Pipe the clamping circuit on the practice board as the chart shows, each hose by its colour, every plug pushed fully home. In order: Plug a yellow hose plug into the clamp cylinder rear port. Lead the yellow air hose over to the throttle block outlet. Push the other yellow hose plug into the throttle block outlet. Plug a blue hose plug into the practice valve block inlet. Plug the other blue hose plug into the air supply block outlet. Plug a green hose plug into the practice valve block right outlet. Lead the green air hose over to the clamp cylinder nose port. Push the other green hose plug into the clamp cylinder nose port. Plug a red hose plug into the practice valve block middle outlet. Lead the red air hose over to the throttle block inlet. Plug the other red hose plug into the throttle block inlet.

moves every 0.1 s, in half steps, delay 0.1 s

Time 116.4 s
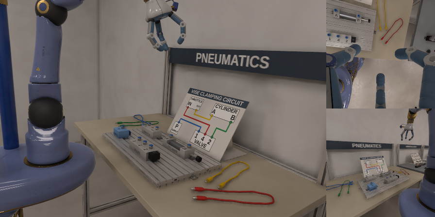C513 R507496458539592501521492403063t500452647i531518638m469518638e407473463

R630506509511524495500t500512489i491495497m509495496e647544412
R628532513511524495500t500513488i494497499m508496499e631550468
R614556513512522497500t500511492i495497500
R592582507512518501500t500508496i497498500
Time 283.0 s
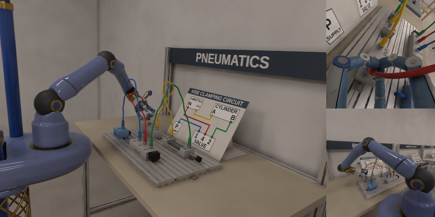C513 R487588569555546430421500438000t500490631i505501633m494501634e432515549

hold
hold
Ri490496493
Rt500504497m511496492
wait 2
Rm511495492
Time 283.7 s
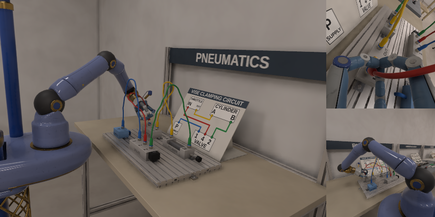C513 R487588569555546430421500438000t500490632i505501633m494502634e432515549

Rt500505497
Ri489496492
hold
Rm512495491
hold
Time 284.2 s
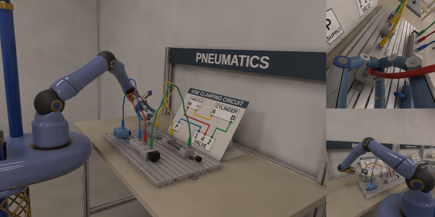C513 R487588569555546430421500438000t500490632i505501633m494501634e432515549

hold
hold
Ri488495491
Rt500506496
Rm513494490
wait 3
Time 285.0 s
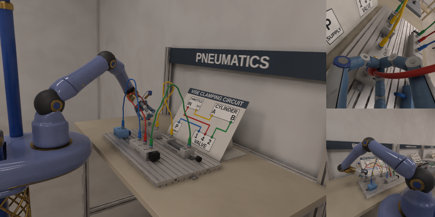C513 R487588569555546430421500438000t500490632i505501633m495501633e432515549

Ri487495491
Rt500507496i486494490m514494489
Rt500508495i485494489m515493488
Rt500509494i485493487m516493487
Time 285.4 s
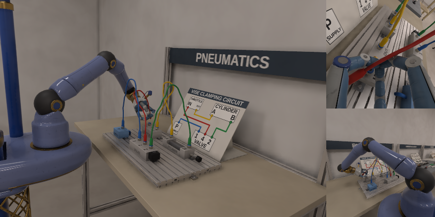C513 R487588569555546430421500438000t500490632i505501633m494501633e432515549

hold
hold
Rt500506496i488495491m513495491
Rt500503498i491497495m509497494
